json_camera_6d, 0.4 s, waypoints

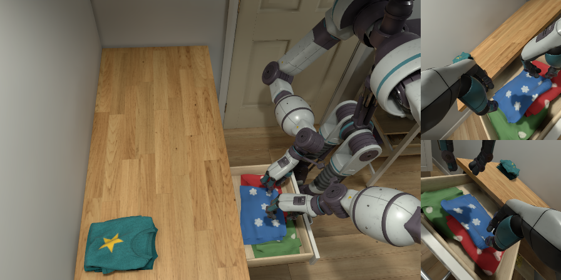R 269 186 1417, -5 61 79, -91 29 -28, 14, tips 21 41 153, 30 75 154, 6 75 154. L 264 274 1240, -14 59 79, 97 26 -2, 36, tips 21 -30 153, 30 -86 155, 6 -87 154. Base. Camera 2019, 5 -61 -79
{"right": {"position": [0.269, 0.186, 1.417], "rotation": [0.401, 0.739, -0.541, -0.915, 0.291, -0.281], "gripper": 0.014, "thumb": [0.021, 0.041, 0.153], "index": [0.030, 0.075, 0.154], "middle": [0.006, 0.075, 0.154]}, "left": {"position": [0.264, 0.274, 1.240], "rotation": [0.217, -0.763, 0.609, 0.966, 0.258, -0.020], "gripper": 0.036, "thumb": [0.021, -0.030, 0.153], "index": [0.030, -0.086, 0.155], "middle": [0.006, -0.087, 0.154]}, "base": [0.000, 0.000, 0.000]}

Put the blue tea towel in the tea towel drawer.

{"right": {"position": [0.264, 0.176, 1.416], "rotation": [0.401, 0.738, -0.543, -0.914, 0.285, -0.288], "gripper": 0.018, "thumb": [0.021, 0.037, 0.153], "index": [0.030, 0.078, 0.154], "middle": [0.006, 0.078, 0.154]}, "left": {"position": [0.265, 0.272, 1.245], "rotation": [0.217, -0.763, 0.609, 0.966, 0.258, -0.020], "gripper": 0.032, "thumb": [0.021, -0.033, 0.153], "index": [0.030, -0.082, 0.155], "middle": [0.006, -0.084, 0.154]}, "base": [0.000, 0.000, 0.000]}
